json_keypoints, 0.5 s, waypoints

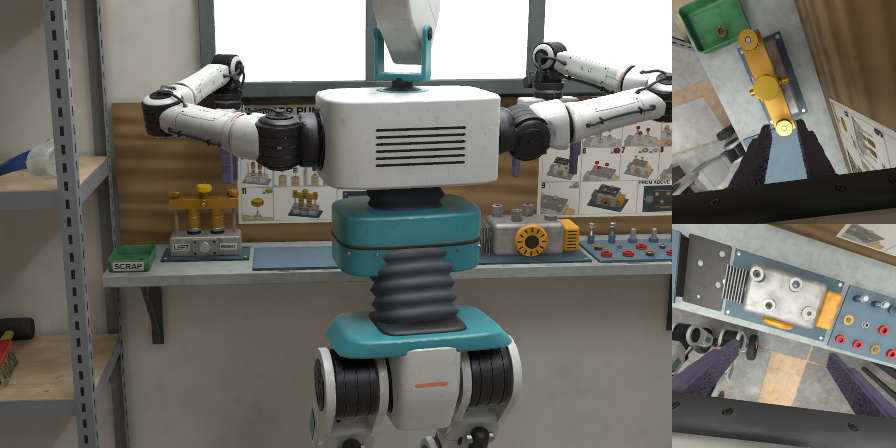R 311 -402 221, 0 0 -100, 0 -100 0, 128. L 530 301 193, 0 0 -100, 94 -34 0, 36. Base. Camera -1679 457 631, 95 -18 -25, -19 -98 -1
{"right": {"points": [311.2, -401.8, 340.9, 311.2, -327.8, 220.9, 311.2, -475.8, 220.9]}, "left": {"points": [529.9, 301.2, 312.7, 555.9, 291.8, 192.6, 503.1, 311.0, 192.8]}, "base": [0.0, 0.0, 0.000]}

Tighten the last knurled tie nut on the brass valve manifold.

{"right": {"points": [311.3, -401.5, 341.0, 311.3, -327.5, 221.0, 311.3, -475.5, 221.0]}, "left": {"points": [528.4, 296.2, 280.3, 555.2, 287.4, 160.4, 501.6, 304.3, 160.3]}, "base": [-0.1, 0.0, 0.000]}
